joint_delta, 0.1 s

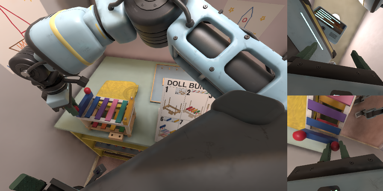R joints 135 -8 -123 71 -54 67 163, 505 69 179, 0 0 -100, -99 14 0, 26. L joints 0 6 -28 125 164 -72 26, 225 92 306, 0 -20 98, 77 63 13, 110. Torso joints 443. Base. Head -30 50. Camera 159 -39 552, 56 -32 -76, -50 -87 0

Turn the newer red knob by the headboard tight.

R500500500500500500500515 B500500500
